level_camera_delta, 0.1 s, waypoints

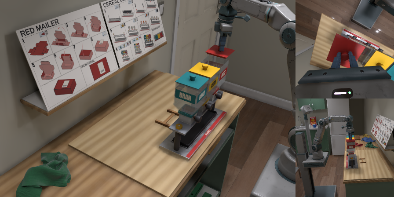R 359 580 1373, 0 100 0, -6 0 -100, 24. Base. Camera 967, 2 54 84, 100 -4 0

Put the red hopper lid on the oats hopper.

R495501495500499500491 B500500500
